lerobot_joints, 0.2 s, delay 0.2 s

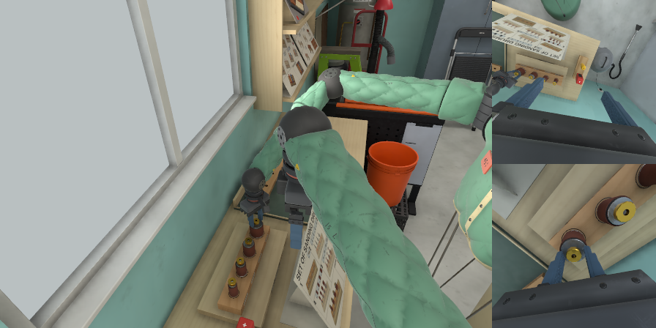R joints 90 26 -115 89 -90 64 -83, 824 -60 146, 1 0 -100, 55 83 0, 37. L joints 105 64 -83 121 106 -104 60, 619 319 583, 0 0 -100, 0 100 0, 110. Torso joints 862. Base. Camera 581 770 1058, 25 -77 -59, -96 -26 -6
{"right_j1.pos": 90.0, "right_j2.pos": 25.6, "right_j3.pos": -115.5, "right_j4.pos": 88.6, "right_j5.pos": -90.3, "right_j6.pos": 64.2, "right_j7.pos": -83.0, "right_grip.pos": 34, "left_j1.pos": 104.9, "left_j2.pos": 64.0, "left_j3.pos": -82.7, "left_j4.pos": 121.2, "left_j5.pos": 106.2, "left_j6.pos": -104.0, "left_j7.pos": 59.6, "left_grip.pos": 100, "t1.pos": 862.4, "forward.pos": 0.0, "left.pos": 0.0, "turn_left.pos": 0.0}

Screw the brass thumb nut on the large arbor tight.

{"right_j1.pos": 89.8, "right_j2.pos": 25.8, "right_j3.pos": -115.1, "right_j4.pos": 88.7, "right_j5.pos": -90.4, "right_j6.pos": 64.2, "right_j7.pos": -132.9, "right_grip.pos": 34, "left_j1.pos": 104.9, "left_j2.pos": 64.0, "left_j3.pos": -82.7, "left_j4.pos": 121.2, "left_j5.pos": 106.2, "left_j6.pos": -104.0, "left_j7.pos": 59.6, "left_grip.pos": 100, "t1.pos": 862.5, "forward.pos": 0.0, "left.pos": 0.0, "turn_left.pos": 0.0}
